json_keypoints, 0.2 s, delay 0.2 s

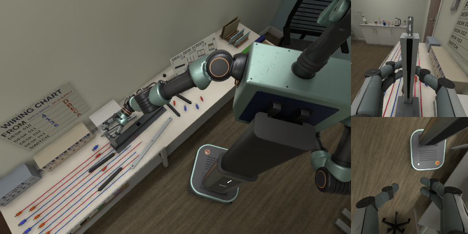R 129 -255 136, -5 4 -100, 2 100 4, 45, tips 0 -31 145, 12 30 146, -12 30 146. L -140 736 223, -86 41 -31, 44 90 -1, 18, tips 0 17 144, 12 -18 146, -12 -18 146. Base. Camera -419 256 1271, 42 12 -90, 28 -96 0
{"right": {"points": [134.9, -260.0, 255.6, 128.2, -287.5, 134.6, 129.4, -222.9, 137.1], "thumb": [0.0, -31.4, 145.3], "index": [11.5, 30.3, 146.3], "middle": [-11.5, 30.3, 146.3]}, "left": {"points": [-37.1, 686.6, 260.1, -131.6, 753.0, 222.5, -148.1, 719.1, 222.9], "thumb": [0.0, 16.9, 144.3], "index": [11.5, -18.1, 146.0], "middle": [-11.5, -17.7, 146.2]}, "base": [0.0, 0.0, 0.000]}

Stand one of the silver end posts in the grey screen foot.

{"right": {"points": [135.0, -260.3, 255.6, 128.2, -287.8, 134.5, 129.4, -223.0, 137.1], "thumb": [0.0, -31.7, 145.3], "index": [11.5, 30.6, 146.3], "middle": [-11.5, 30.6, 146.3]}, "left": {"points": [-37.8, 688.8, 255.3, -135.7, 748.1, 217.4, -145.6, 727.5, 217.7], "thumb": [0.0, -12.2, 129.3], "index": [11.5, 6.8, 135.0], "middle": [-11.5, 9.1, 133.4]}, "base": [0.0, 0.0, -0.001]}
